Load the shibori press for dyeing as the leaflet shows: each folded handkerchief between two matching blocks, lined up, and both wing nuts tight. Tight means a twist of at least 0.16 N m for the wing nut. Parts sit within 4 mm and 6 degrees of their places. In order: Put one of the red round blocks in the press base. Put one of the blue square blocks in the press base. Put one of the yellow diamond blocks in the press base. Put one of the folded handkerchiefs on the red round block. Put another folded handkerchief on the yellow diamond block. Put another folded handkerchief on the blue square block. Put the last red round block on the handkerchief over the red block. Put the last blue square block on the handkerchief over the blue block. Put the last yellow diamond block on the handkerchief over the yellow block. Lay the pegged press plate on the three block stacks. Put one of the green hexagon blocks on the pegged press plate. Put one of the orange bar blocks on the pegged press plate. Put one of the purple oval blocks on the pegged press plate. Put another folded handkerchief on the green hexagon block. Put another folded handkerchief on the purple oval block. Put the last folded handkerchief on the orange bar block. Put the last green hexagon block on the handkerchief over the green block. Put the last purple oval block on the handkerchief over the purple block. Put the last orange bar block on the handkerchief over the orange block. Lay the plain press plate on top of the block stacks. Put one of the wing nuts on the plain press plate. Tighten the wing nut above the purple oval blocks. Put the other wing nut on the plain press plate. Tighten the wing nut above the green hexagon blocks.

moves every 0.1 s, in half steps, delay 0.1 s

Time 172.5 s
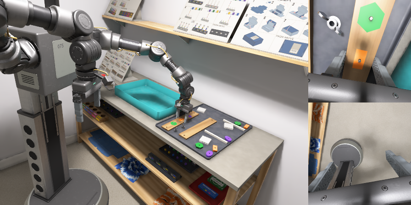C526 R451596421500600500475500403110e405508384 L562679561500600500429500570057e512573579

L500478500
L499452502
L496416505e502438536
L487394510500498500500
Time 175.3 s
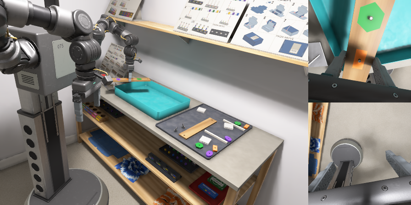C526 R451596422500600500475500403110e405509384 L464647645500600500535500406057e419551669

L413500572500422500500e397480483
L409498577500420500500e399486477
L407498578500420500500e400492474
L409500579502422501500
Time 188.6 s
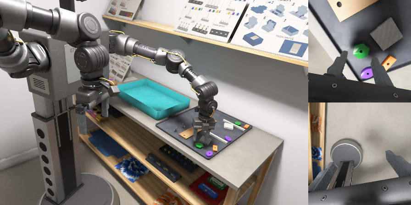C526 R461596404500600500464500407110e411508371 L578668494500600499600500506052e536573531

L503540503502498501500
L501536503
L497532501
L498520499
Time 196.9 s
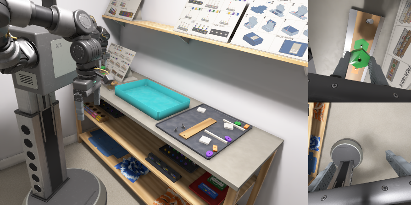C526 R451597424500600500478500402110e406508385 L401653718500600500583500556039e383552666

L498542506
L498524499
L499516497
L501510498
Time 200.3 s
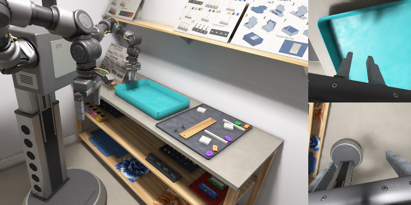C526 R451596425500600500478500402110e406508385 L475646642500600500595500532031e427553670

L591500408500512500500
L589500407500514500500
L589500405500512500500e618536445
L590500403500512500500e618518435
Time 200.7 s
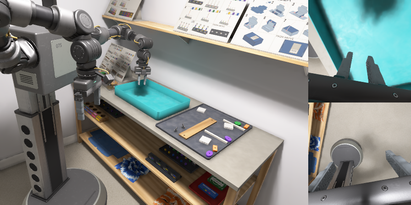C526 R451596425500600500478500402110e406508385 L493647622500600500597500523031e453563663

L591498406500512500500e611498427
L591498408501512498500e605482420
L589500407501512498500e597470413
L589498405501512498500e593456402
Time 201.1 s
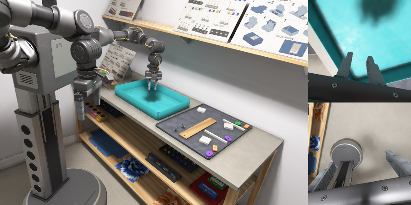C526 R451597425500600500478500402110e406508385 L513647602499600500599501515031e477564647

L589498407500510500500e584452392
L591498408500510500500e574464390
L590500410501510498500e563488390
L588504409499510497500e555500384
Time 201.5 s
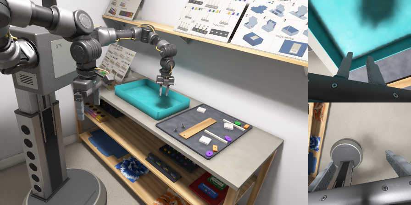C526 R451597424500600500478500402110e406508385 L532646582499600500600501507031e495555624

L586518408498508499500
L579540414500508500500
L568566425501508498500
L555584441499506497500
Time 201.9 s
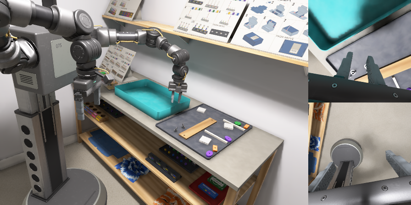C526 R451596425500600500478500402110e406508385 L550650563499600500600501500031e506558597

L542586457498504499500
L526568474
L515544485
L504522495501500498500
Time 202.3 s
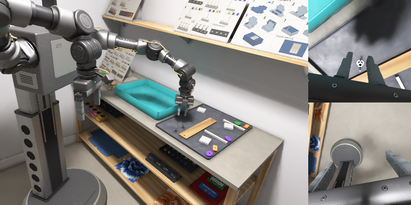C526 R451597424500600500478500402110e406508385 L560666552500600500600500497031e508571575

hold
hold
hold
L500502500
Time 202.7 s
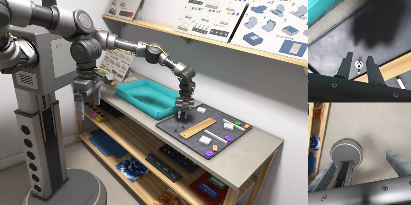C526 R451596425500600500478500402110e406508385 L561668551500600500600500497031e507574572

hold
hold
hold
B502500498
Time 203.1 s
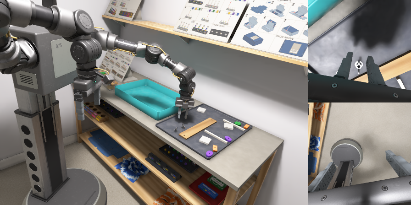C526 R451597424500600500478500402110e406508385 L561669551500600500600500497031e507574572

B511500491
B526500480
L506504496 B540499466
B549498455
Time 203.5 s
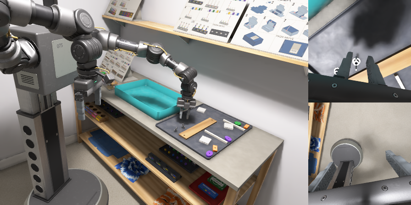C526 R453596423501600500477500403110e409508383 L565668548501600500600499495031e513574568

R506506490 L504504491 B556497450
B555497452
L496496498 B551497456
B542497464
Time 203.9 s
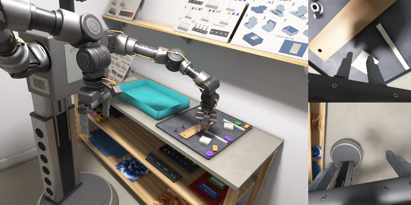C526 R462597403500600500465500407110e411508371 L589669512500600500598500482031e538574541

B530498475
L498496506 B516498488
R495496507 L496496509
hold
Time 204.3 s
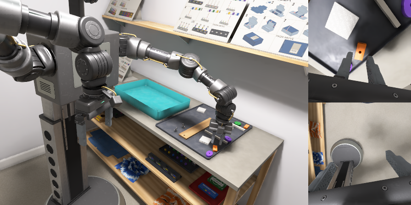C526 R465597391500600500457500410110e411508364 L600669490500600500597500474031e552574522

L498496506
hold
hold
hold
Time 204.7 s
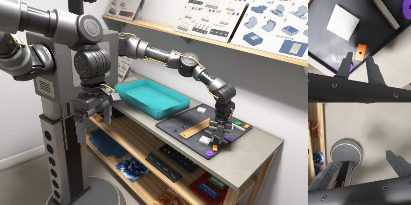C526 R464596392500600500457500410110e412508364 L600668492500600500597499475031e552574523

R500500500
hold
hold
hold
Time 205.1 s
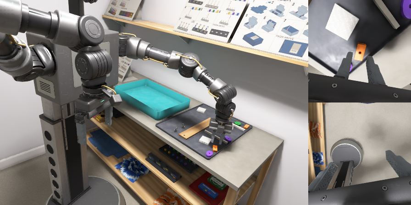C526 R465596392500600500457500410110e412508364 L600668492500600500597500475031e552574523

L504514502 B500500500
L504528506
L504538506
L503540503500500500500
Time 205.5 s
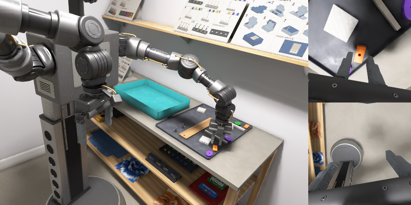C526 R465597392500600500457500410110e412508364 L600671492500600500597500475031e551577522

L500534500
L500524500
hold
hold
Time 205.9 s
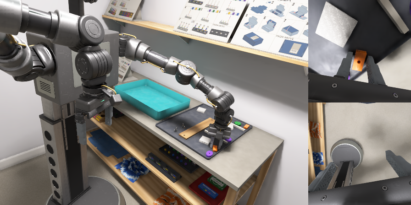C526 R465597392500600500457500410110e412508364 L601678493500600500597500475031e549583518

hold
L500500500500500500484
hold
hold
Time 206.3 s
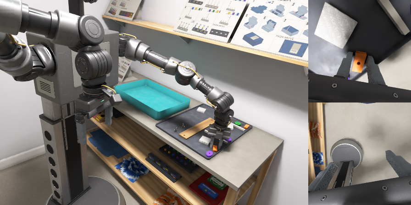C526 R465596392500600500457500410110e412508364 L601679493500600500597500475031e548584518

hold
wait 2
L500500500500500500492
hold
hold
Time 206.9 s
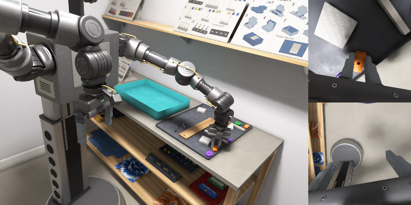C526 R465597392500600500457500410110e412508364 L601679493500600500597500475021e548584518

L500478500
L496458505
L482440527
L465434553
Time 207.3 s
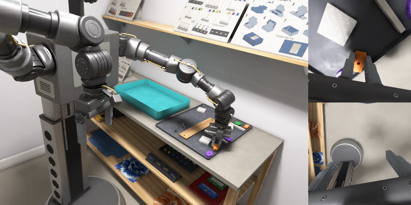C526 R465597392500600500457500410110e412508364 L600675493500600500597500475021e550579521

L450438579499496502500
L435454599499494502500
L429464607499492502500
L429468609499490502500
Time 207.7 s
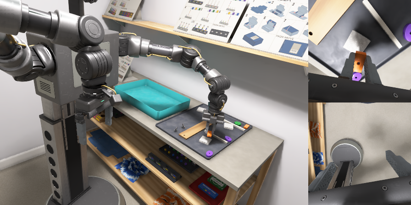C526 R465596392500600500457500410110e412508364 L591663508501600500597499477021e556568551

L426470610501488503500
Re500500500 L427472608501488503500e464478624
L426472610501488503500
L426470610501488503500
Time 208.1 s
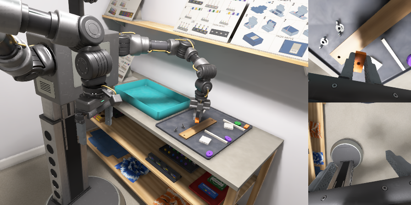C526 R465597392500600500457500410110e412508364 L576656530501600500599499485021e551563581

L425470612501486503500
L428472611501486503500
L425476612501486503500
L426482610499486502500
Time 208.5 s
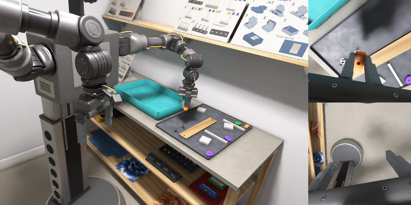C526 R465597392500600500457500410110e412508364 L561649554501600500600499494021e537562606

L426490610499484502500
L426496610501484503500
L427500608501486503500
Re500500500 L426500610502486501500e378486568
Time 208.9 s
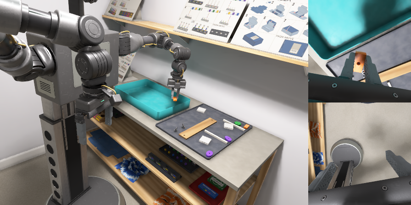C526 R465596392500600500457500410110e412509364 L546647577500600500600500505021e515564627

Re500500500 L426500610500484500500e374456558
L426498610500484500500e378430542
L429498609500486500500e386422528
L429498609500486500500
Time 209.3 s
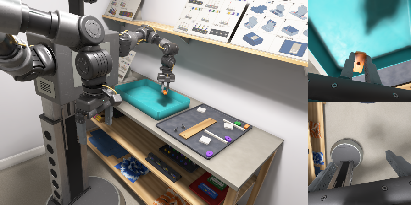C526 R465597392500600500457500410110e412509364 L530647601500600500599500516021e489556639

L427498613500486500500
L428500611500488500500
L428500611502488501500e402482500
L426500610502488501500
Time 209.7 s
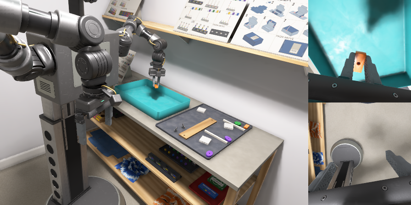C526 R465597392500600500457500410110e412508364 L515646624500600500597500525021e466545642

L426500610500488500500
L429500609501490498500
L428500611503490499500e445496492
L429500609502492501500e459500494
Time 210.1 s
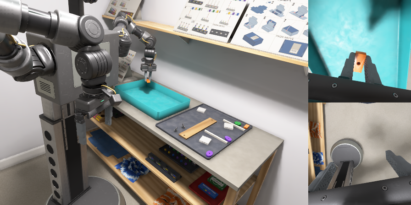C526 R465596392500600500457500410110e412509364 L500647648500600500594500533021e449542641

L431500603e474500496
L437500593
L452498573
L469498548
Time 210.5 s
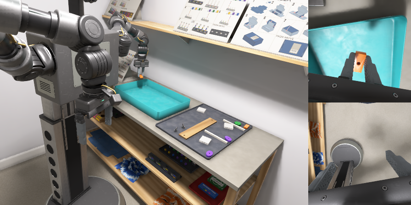C526 R465596392500600500457500410110e412508364 L485647670500600500593500537021e443543640

L486498522
hold
hold
hold
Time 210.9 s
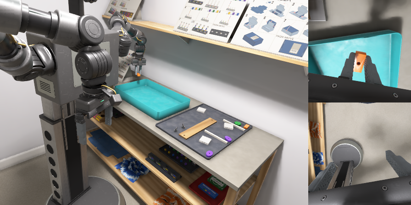C526 R465597392500600500457500410110e412508364 L481646677500600500593500537021e443543640

hold
B499500501
B491500507
B477500520
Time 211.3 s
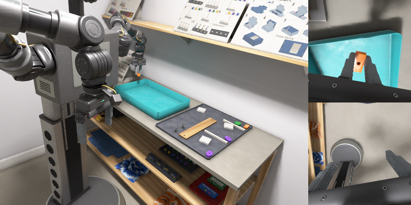C526 R465597392500600500458500409110e412508364 L480646677500600500593500537021e443543640

L492502503 B462499532
L486502507499498497500 B452498541
R490492509 L486502507 B446498545
R497498503 L495500502 B446498544
